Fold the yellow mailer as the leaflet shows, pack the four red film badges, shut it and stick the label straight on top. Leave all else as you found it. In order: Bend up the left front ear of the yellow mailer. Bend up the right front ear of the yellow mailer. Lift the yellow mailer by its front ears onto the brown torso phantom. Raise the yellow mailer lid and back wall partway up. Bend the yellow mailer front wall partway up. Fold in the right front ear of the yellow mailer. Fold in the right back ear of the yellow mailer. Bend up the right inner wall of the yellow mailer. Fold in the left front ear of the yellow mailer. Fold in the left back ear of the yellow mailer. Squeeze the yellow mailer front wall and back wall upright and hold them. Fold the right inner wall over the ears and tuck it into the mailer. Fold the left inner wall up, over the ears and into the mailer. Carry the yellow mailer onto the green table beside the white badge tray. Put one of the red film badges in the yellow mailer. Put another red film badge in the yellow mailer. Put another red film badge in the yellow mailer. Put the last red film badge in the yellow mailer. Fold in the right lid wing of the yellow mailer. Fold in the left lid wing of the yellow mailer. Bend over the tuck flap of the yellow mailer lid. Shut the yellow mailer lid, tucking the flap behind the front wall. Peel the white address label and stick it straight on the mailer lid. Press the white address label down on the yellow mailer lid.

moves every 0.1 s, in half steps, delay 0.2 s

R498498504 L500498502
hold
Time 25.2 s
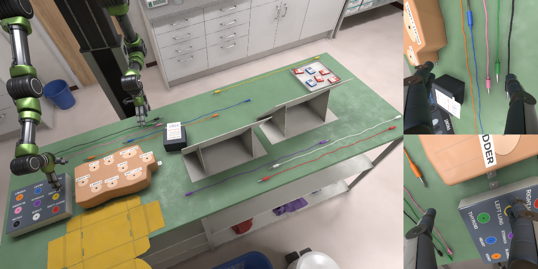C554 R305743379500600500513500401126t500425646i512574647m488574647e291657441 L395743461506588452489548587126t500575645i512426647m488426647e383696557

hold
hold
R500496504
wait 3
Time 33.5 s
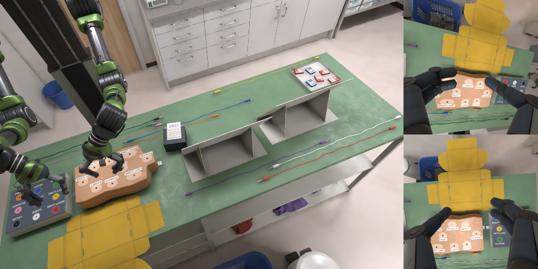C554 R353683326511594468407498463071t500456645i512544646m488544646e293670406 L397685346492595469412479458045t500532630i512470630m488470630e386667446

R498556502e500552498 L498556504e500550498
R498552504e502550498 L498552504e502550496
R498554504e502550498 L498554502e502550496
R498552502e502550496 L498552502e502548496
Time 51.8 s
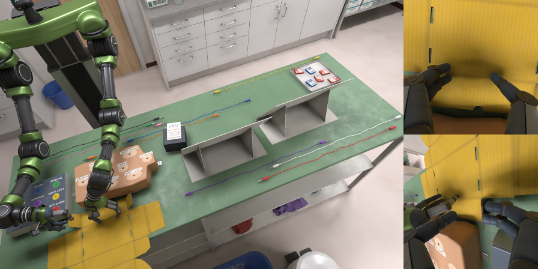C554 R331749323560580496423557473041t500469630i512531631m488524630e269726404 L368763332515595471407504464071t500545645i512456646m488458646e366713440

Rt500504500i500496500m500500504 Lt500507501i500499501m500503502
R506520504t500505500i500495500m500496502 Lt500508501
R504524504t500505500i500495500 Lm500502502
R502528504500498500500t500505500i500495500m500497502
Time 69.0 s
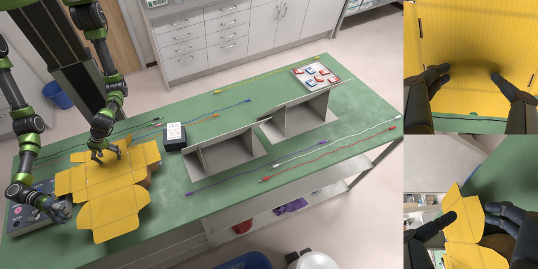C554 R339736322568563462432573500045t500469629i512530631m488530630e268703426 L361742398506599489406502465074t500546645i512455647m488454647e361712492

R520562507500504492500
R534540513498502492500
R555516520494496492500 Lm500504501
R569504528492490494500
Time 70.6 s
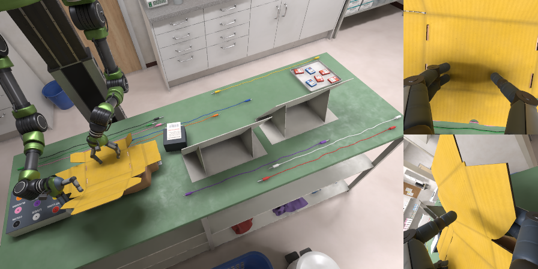C554 R351720346591530473459566437046t500469629i512530630m488533631e268707434 L360741399519590462407505465074t500545645i512455647m488454646e357715512

R463496605445494480500i500501500m500495499 L497532520453506475500t500502501m500506501
R463508605447498479500 L498532516467504483500
R463518601449500481500m500495499 L500530512484504488500t500503501m500506501
R465528597453500481500 Lm500506501
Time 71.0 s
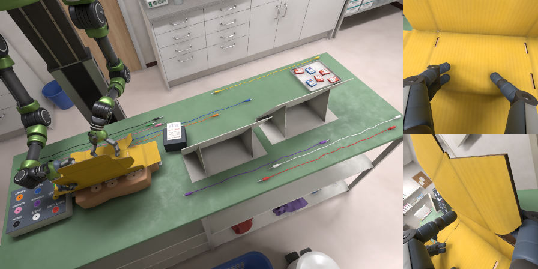C554 R345716364595510471470546416045t500469629i512530630m488532631e263713449 L359741401532568434407509464074t500545646i512455647m488454647e357715530

R470536583462500485500 L500528506502502498500t500502500
R478534561474500489500m500497499 Lm500505500
R498506508500500500500
R519476451528500511500
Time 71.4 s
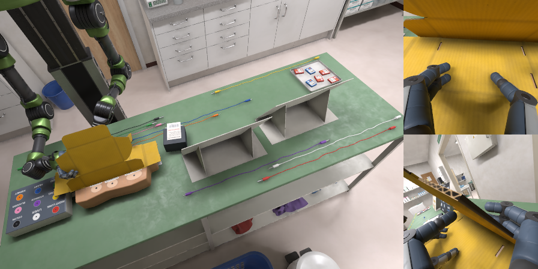C554 R339720379595493471473525407044t500469629i512530630m488530631e259715462 L359741401534562429407509464074t500546646i512455647m488455647e357714533

R535462403555500520500 Lt500502500m500505500
R542470375569504528500 L502528504508502502500
R540488367573506530500m500499499 L502526502514500504500m500505500
R528504367569510532500m500500499 L502526500524500507500
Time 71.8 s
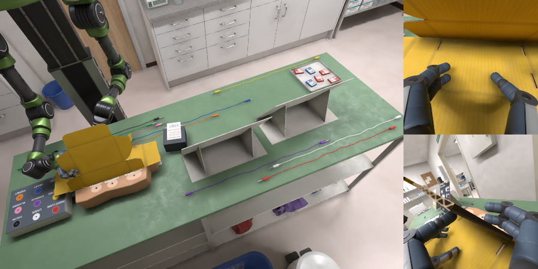C554 R342717372596504471471538412043t500469629i512530630m488528630e262714453 L359741401534561429407509464074t500546646i512455647m488455647e357714533

R501520378559512530500m500501500 L504524494538498515500
R467528393551516533500m500502500 L506522490553498523500
R430520422543518535500m500502501 L510522484565496528500m500505500
R409504451539520537500 L509522482569494530500
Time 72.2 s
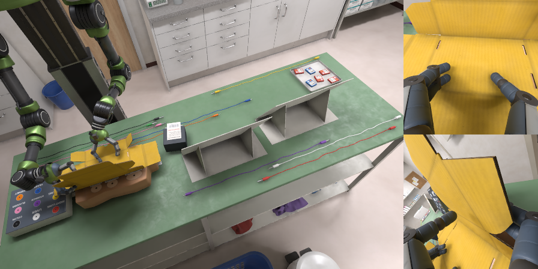C554 R345719351591531473459561433044t500469629i512530630m488528630e266708436 L360741401530571436407508465074t500546645i512455647m488455646e357715525

R425496476527514527500 L510524486553494523500
R458496489 L508524492m500506501
hold
Lm500507501
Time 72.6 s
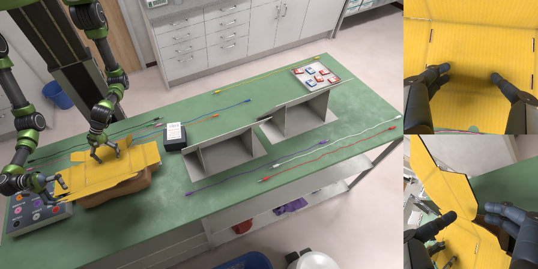C554 R333720343581552473442565450044t500469629i512530630m488530631e263707433 L360741399518591463406505466074t500546645i512455647m488454646e358715506

hold
Lt500502501
Lm500507502
hold
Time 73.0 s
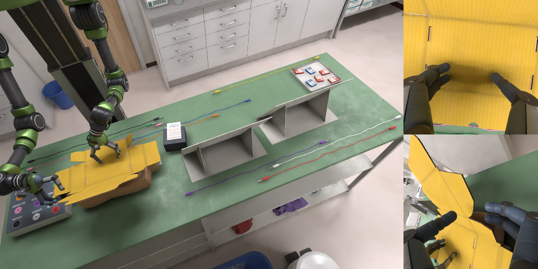C554 R332720343580553473441564451044t500469629i512530630m488530631e263707433 L360741399517592466406505466075t500547645i512455647m488455646e358715505

R502504496
hold
Lt500501502
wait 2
Lt500501501
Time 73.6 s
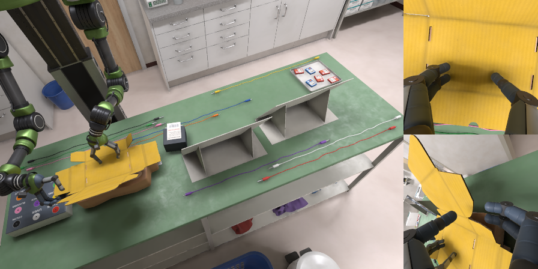C554 R332720342580553473441564451044t500469629i512530630m488530631e263707433 L360741399518592466406505466074t500546646i512455647m488455647e358715505

Lt500501500m500504500
Lt500497500i500503500
Lt500493499i500506500m500506500
Re500486502 L504528500t500493500m500507500e498488508
R502502498e500476502 Lt500495500i500502500m500506500e498476512
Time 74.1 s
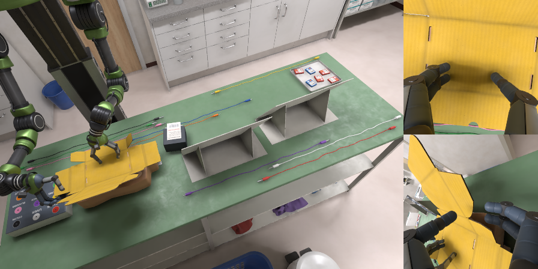C554 R332720342580553473441564451044t500469629i512530630m488530631e263707433 L360741399517592466406505466074t500546645i512456647m488454646e358715505

Re500464502 Lt500497501i500499500m500506501e498466514
R502504500e500458502 Lt500498501i500498500m500505501e498460514
Re500454500 Lt500499501i500497500e498456514
R502504500500500502500e500450500 Lm500504501e498452512
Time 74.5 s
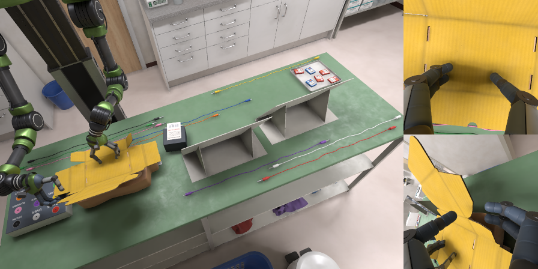C554 R332720342580553473441564451044t500469629i512530630m488530631e263702433 L360742398517592465406505466072t500545645i512459647m488453646e358710507

Re500448498 Lt500499501e498450512
R502502498e502446496 Lt500500501m500503501e498448510
Re502444494 Li500499500e498448508
Re502446494 Le500450506
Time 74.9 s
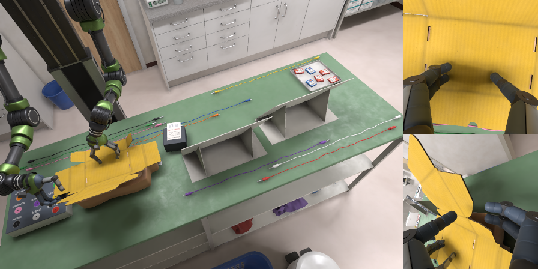C554 R332721342580554473441564451044t500469629i512530630m488530631e263694433 L360741398517592465406505466073t500545645i512457647m488453646e358702508

Re502452494 L506526502i500499500e500456504
Re500460496 L506524502e500464502
R502500500e500470496 Le500472500
Re500480498
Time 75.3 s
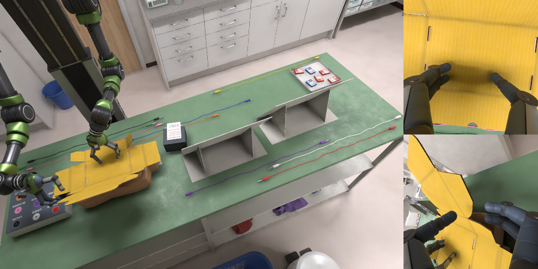C554 R332721342580554473441564451044t500469629i512530630m488530631e263686431 L360741398517592465406504465073t500545645i512456647m488453646e358694509

hold
hold
hold
R498502506502502502500 L504522500504500500500
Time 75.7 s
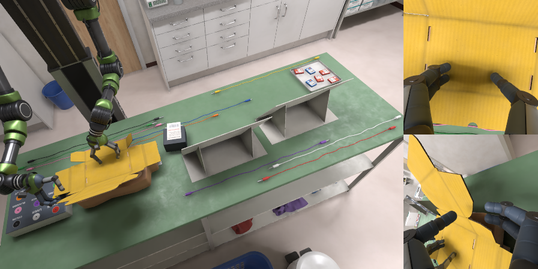C554 R332721342580554473441564451044t500469629i512530630m488530631e263683431 L360741398517592466406504465073t500545645i512456647m488453646e358692509

R487504548508510508500 L506508498516500506500i500499500m500502501
R473508599514518516500 L508490496530502513500t500501501i500498500m500501501
R460510639521526521500 L508476488537502517500t500502500i500497500m500500501
R451510665527532525500 L503470470528502513500
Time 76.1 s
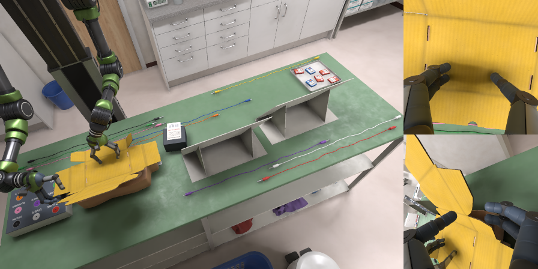C554 R330722348577558472436563456044t500469629i512530630m488530631e262687440 L360741398514595472406504466074t500546645i512456647m488454646e359692505

R449512680535536529500 L501472448516502508500
R455514675541538529500 L498484422
R473518665549540529500 L495492406504500502500
R510524656559542528500 L498498416
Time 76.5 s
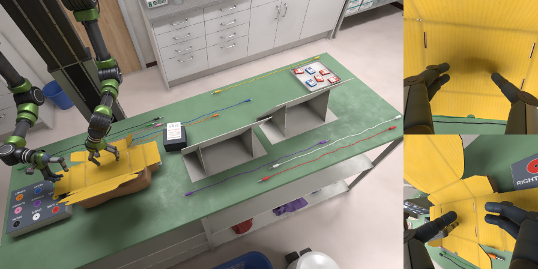C554 R322725376560575471420557481044t500469629i512530630m488530631e256693473 L361738391508599485405502468077t500547645i512454647m488453647e361688491

R552530651567544528500 L498510438504500502500
R586534646573544528500 L499536466504500502500
R604536635573542526500 L500556486506500502500
R597540611569538524500 L500548500
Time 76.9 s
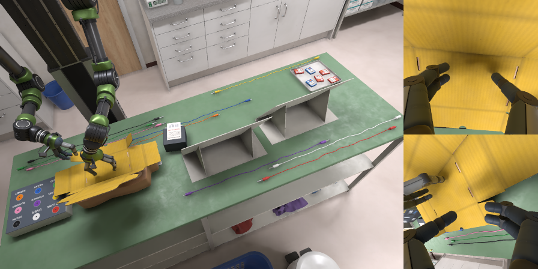C554 R326730401540591489411542520044t500469629i512530630m488530631e248691488 L360740379507599487405502467077t500547645i512454647m488453647e362683478

R582548582561532522500 L500532504
R561558550553524521500 Lt500501501
R545562527543518519500 Lm500502501
R524546513528510513500 Lt500502501
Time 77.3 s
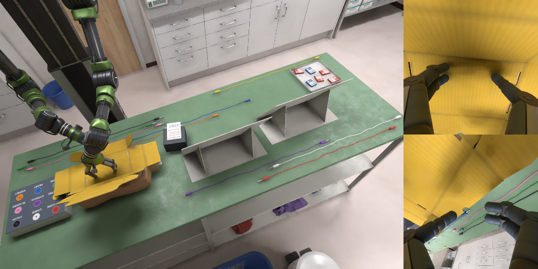C554 R340738418528595516414517548044t500469629i512530630m488530631e250692479 L360742378506599488405502467077t500546645i512454647m488452646e363682475

Lm500503502
hold
Lt500503502m500503502
hold
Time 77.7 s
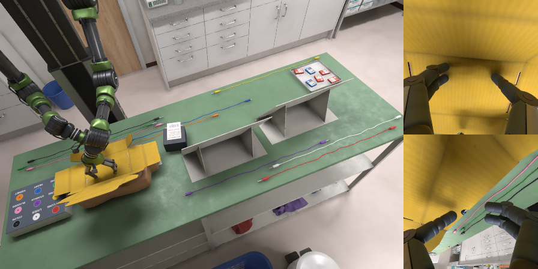C554 R343744420523594526416506553044t500469629i512530630m488530631e254692475 L360742378506599488405502467077t500547645i512454647m488452646e363682475

R502500496 Lm500504502
hold
Lt500504501m500504502
R502500496 L500532506
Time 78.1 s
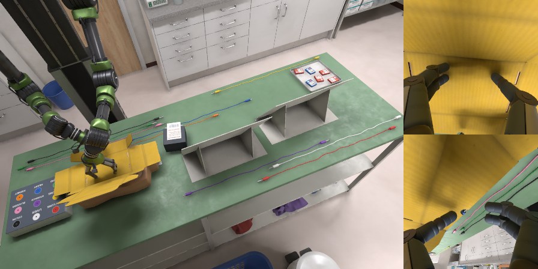C554 R343743420523594526416506553044t500469629i512530630m488530631e254692474 L360742378505599488405501467077t500547646i512454647m488453646e363682475

Lm500504502
Lt500504500
R500500496
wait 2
R500504496 Lm500504502
R502514496
R504522494
R504520492
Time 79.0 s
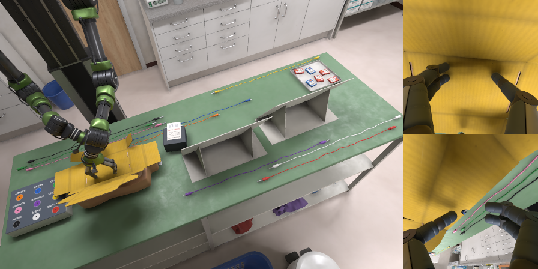C554 R343744420523594526416506553044t500469629i512530630m488530631e254692474 L360742378506599489405502467077t500548646i512454647m488453647e363682475

R504514490 Lt500504500
R506506484
R505504478t500499501
hold
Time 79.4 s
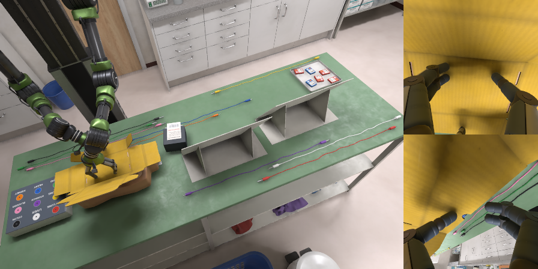C554 R344746419524594526416506553044t500469629i512530630m488530631e255692473 L360742378506599489405502467077t500548646i512454647m488453647e363682475

R504504486i500499500
Ri500497500
R502504490t500498501i500496500
Ri500494500
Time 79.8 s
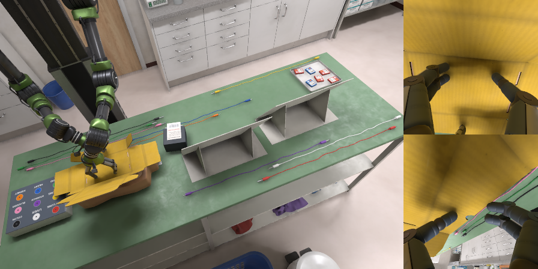C554 R345746417524594526416506554045t500470629i512534631m488530631e256692472 L361742378507599488406502467077t500548645i512454647m488454647e363682475

Rt500497502 Lm500503501
R502498490486500496500i500493499
R502490490464500487500i500492498
R502482490439500476500
R500476490425500468500t500501499i500490498
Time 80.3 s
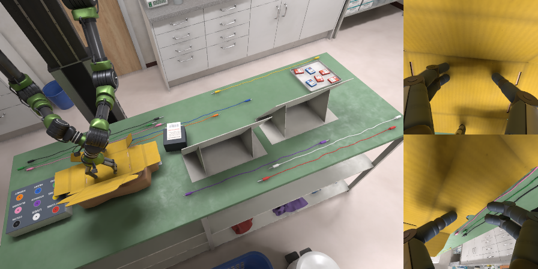C554 R345746417525594523416509554048t500468630i512535632m488530631e254692474 L361742378506599488406502467077t500548645i512454647m488454646e363682475

R500474490425500466500i500489497
R502472490433498472500i500487497 Lt500503501
R504470488447498479500i500486496
R508468486460498485500i500484496 Lt500502501
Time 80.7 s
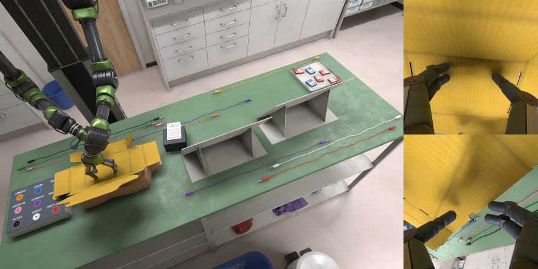C554 R344743416539591487421541545048t500468630i512537632m488530631e240690484 L361742377507599488406502467078t500549645i512454647m488454646e363682475

R511464482470498491500i500483495
R515462478478498495500i500482495
R517458469484498498500i500483495 Lt500497500i500502500m500503501
R517456460488500500500i500484496 Lt500491500i500506500m500506500
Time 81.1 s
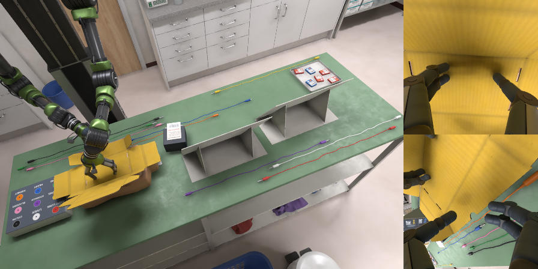C554 R344738414546583468424555534047t500468630i512534631m488530631e235689486 L360742377506599488406502467080t500551646i512454647m488454646e363682475

R516462444490496502500i500485497 Lt500486499i500510499m500511500
R512476432490488504500i500490499 Lt500485499
R496484428496480506500i500494500 Lt500489500i500503500m500509501
R472490431504476508500i500500502 Lt500493501i500498501m500507501
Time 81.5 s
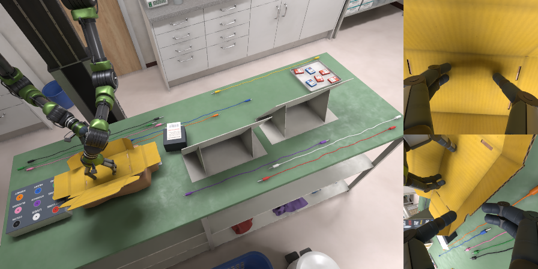C554 R346731407545581463424557531041t500468630i512522627m488530631e240690485 L360742377506599488406502467075t500548645i512460646m488452646e363682475

R462492447508478506500i500504503 Lt500496501i500495501m500505501
R469494467i500507504 Lt500497501i500495500m500504501
Ri500509504 Lt500498501i500496500m500503501
Ri500510504 Lt500499501i500497500
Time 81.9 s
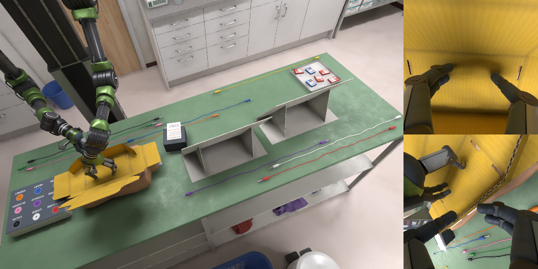C554 R342730398546583470418553523039t500468630i512519627m488530631e246691484 L360742377506599488405502468073t500546645i512459647m488453645e363682475

Ri500511504 Lm500501501
R498502496502498500500i500511504 Lt500500501i500498500
R482498513506488502500i500509503
R455490539510476502500i500507502
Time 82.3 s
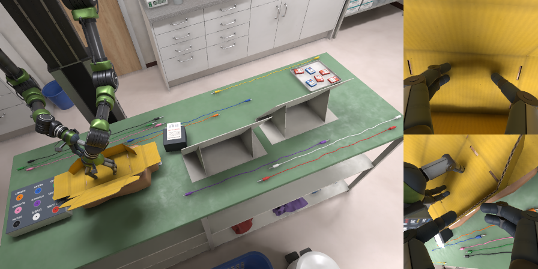C554 R341729397546584471418553522043t500468630i512527630m488530631e247691484 L360742377506599488405501468074t500546645i512456647m488454645e363682475

R447486550510470502500 Li500499500
R461488539i500501500
Ri500498500
R494498506i500497499
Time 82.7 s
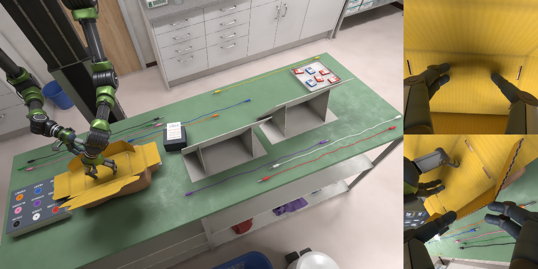C554 R334728403548585480415551514048t500468630i512536632m488530631e246690489 L360742377506599488405501468075t500546645i512455647m488454645e363682475

Ri500496499
Ri500496498
Ri500495498
Ri500495498
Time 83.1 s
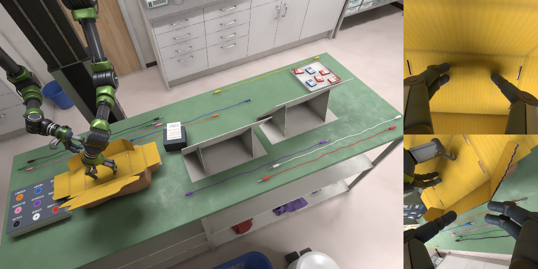C554 R333728404549585482415551512047t500468630i512535632m488530631e246690490 L360742377505599488405501468075t500546645i512455647m488453645e363682475

R500500500i500495499
R500500502i500499500
hold
Li500499500
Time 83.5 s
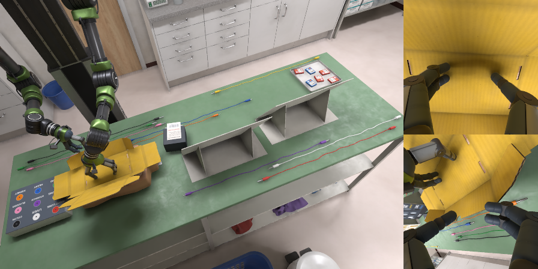C554 R333727404549585482415551512044t500468630i512530630m488530631e246690490 L360742377505599488405501468075t500546645i512455647m488453645e363682475

hold
hold
R494484504500492500500t500492509i500509509m500509509 L500502514498496496500t500501501m500500502
R486468506502482500500t500484516i500513515m500513515 L504476516494492494500t500502501i500499500
R482458509502476500500t500483513i500520513m500519513 L519470521t500502500i500498500m500498501
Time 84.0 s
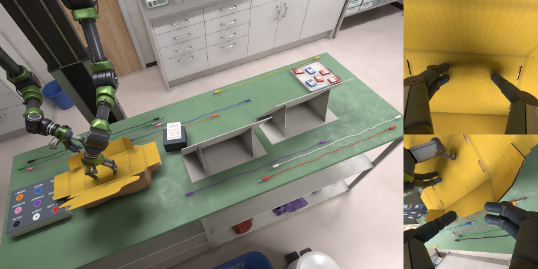C554 R333727405549585483415551512048t500467632i512532633m488532633e245690490 L360742377506599488406501467076t500547645i512454647m488454646e363682475

R480460509502474500500i500514507 L539468523t500502500
R478468511502476500500t500492502i500509503m500509503 L561480532498498500500
R478478509504478498500 L575490536
R478488505504480498500 L567500530502500502500
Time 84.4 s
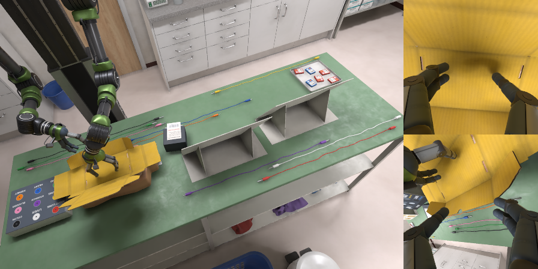C554 R330721406551586491414551500085t500449645i512552646m488551646e248691489 L366738381508599485407502464079t500549646i512453647m488452647e363685481

R480496499504482498500 L551508521
R480506497504484498500 L526530511506500502500
R478512497504484498500 L512548506508498502500
R476520497506486496500 L502544502
